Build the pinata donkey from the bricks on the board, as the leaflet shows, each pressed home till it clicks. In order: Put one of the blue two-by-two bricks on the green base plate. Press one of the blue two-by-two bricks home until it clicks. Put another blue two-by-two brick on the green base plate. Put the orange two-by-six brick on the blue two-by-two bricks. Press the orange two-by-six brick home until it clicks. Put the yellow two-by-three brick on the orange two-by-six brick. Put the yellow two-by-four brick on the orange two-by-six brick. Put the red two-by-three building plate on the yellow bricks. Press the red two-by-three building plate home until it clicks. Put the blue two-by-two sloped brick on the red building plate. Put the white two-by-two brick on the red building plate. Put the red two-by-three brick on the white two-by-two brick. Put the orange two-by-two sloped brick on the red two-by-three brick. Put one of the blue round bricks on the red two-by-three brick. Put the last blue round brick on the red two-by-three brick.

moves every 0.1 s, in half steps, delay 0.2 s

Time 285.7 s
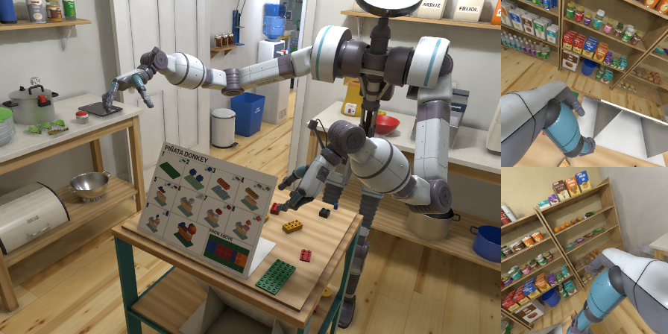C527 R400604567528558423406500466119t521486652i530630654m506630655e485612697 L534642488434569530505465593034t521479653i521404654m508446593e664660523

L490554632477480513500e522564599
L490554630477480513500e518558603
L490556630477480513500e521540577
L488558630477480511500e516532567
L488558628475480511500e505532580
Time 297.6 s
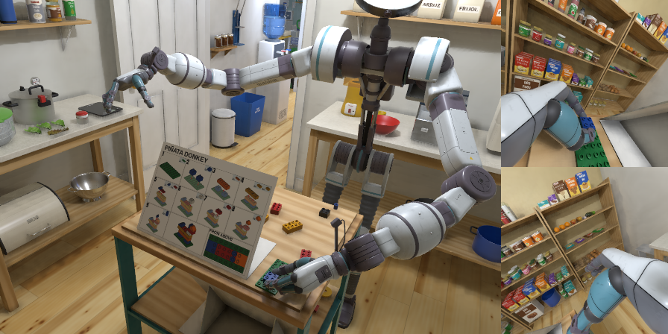C527 R400604567528558423406500466119t521486652i530630654m506630655e485612697 L529682441429558540551505586014t529464653i524416655m508444578e679634499

L500498500t500501500i499500500
L500494500t500503500i499497500
L500490500t498509500i499493499m500501504
L500482500t495510500i499493499m500502509
L502478502t494507500i499496500m500502509
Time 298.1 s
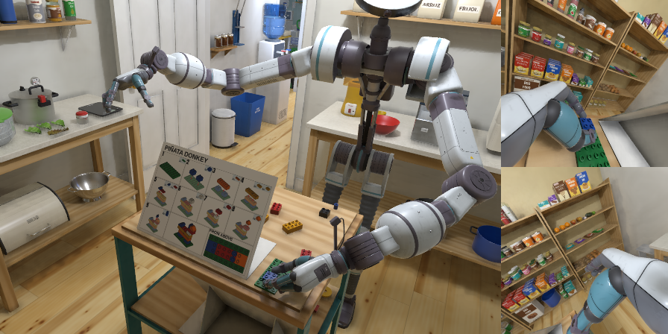C527 R400604567528558423406500466119t521486652i530630654m506630655e485612697 L529680441429558540551505586020t529468653i523412654m508444579e680633498

L502476502t495503501i499499501m500500509
L502480502
L498488500t498500500m500500504
L500498500m500500502
hold
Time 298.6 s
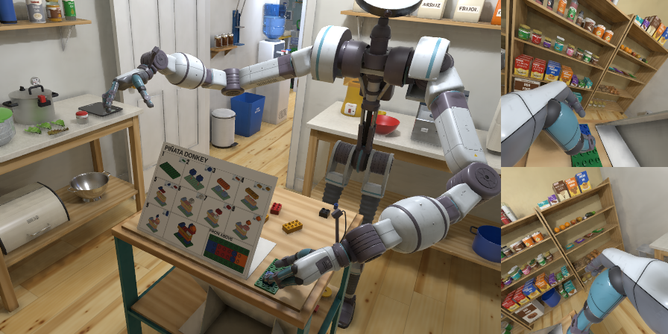C527 R400604567528558423406500466119t521486652i530630654m506630655e485612697 L529674441429558539551505586028t523476654i522408655m508446592e681630496

hold
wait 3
L498504502
hold
hold
hold
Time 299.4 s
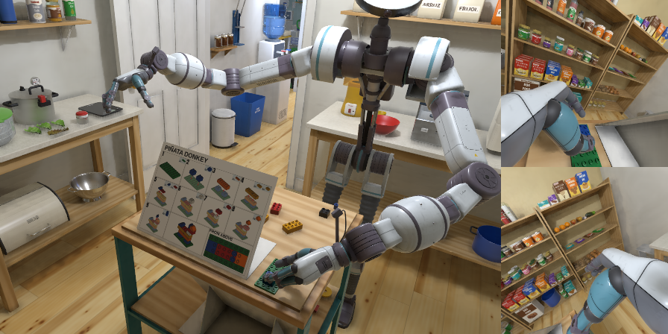C527 R400604567528558423406500466119t521486652i530630654m506630655e485612697 L529674441429558540551505586028t522475653i522408655m508446593e681631496

L507502510
L513504519
L515506525e526496500
L515504525e526494500
L513502525
L513504525
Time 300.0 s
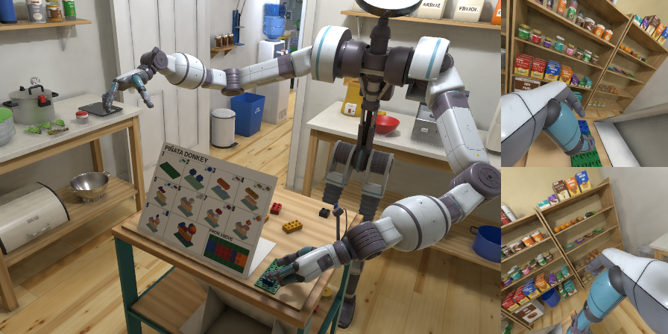C527 R400604567528558423406500466119t521486652i530630654m506630655e485612697 L531675445429558539551505586028t522475653i522408655m508446593e686630496

L509502517
hold
hold
hold
hold
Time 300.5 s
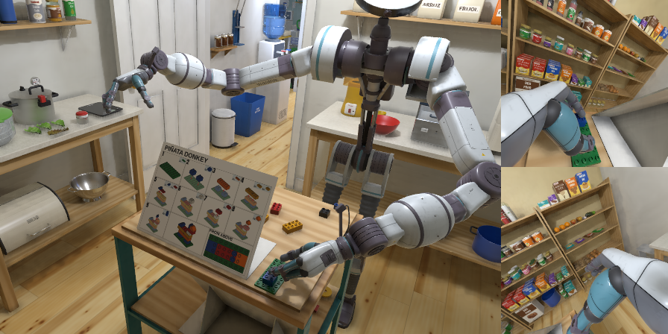C527 R400604567528558423406500466119t521486652i530630654m506630655e485612697 L534675449429558539551505586028t522475653i522408655m508446593e689630497

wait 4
L498502498
L498506498
L500508500
L502510502
L502510500
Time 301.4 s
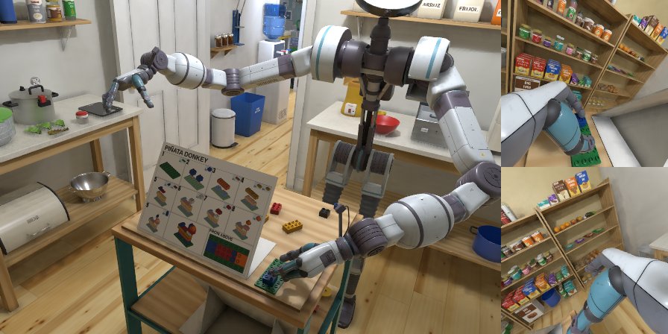C527 R400604567528558423406500466119t521486652i530630654m506630655e485612697 L533676448429558540551505586028t522475653i522408655m508446593e688630497

L500508498
L500510500
L500514500i499500500
L502516500
L502518500
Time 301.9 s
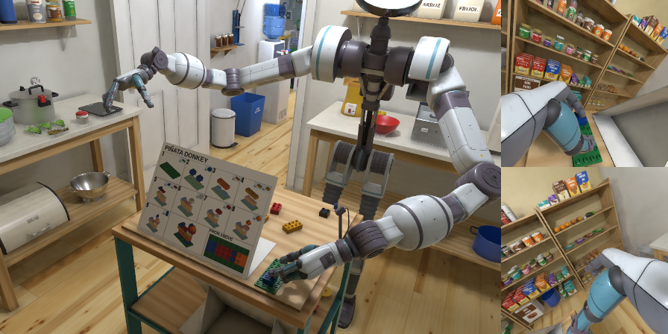C527 R400604567528558423406500466119t521486652i530630654m506630655e485612697 L533677448428557539551505586028t522475653i523408655m508446593e688631498

L498502500500500500500
L498500500502500498500i497499499
hold
hold
hold
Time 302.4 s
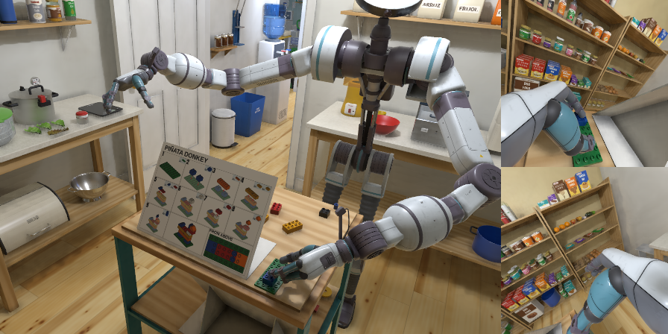C527 R400604567528558423406500466119t521486652i530630654m506630655e485612697 L533677448428557539551506586028t522475653i522409654m508446593e688632498

hold
L502502500i498499501
hold
L500496500
L500490500
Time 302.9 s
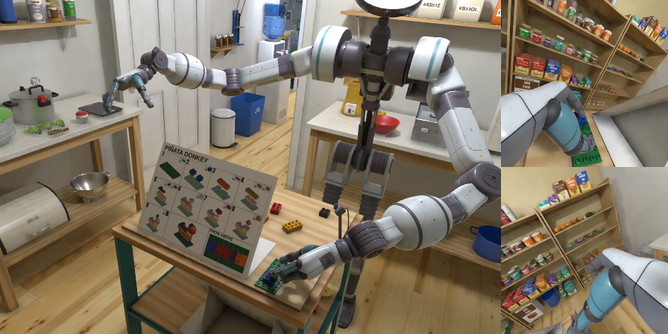C527 R400604567528558423406500466119t521486652i530630654m506630655e485612697 L533677448428557539551505586028t522475653i522408655m508446593e688631498

L498484500
L498482502i499500499
L498488502i500501499
hold
hold
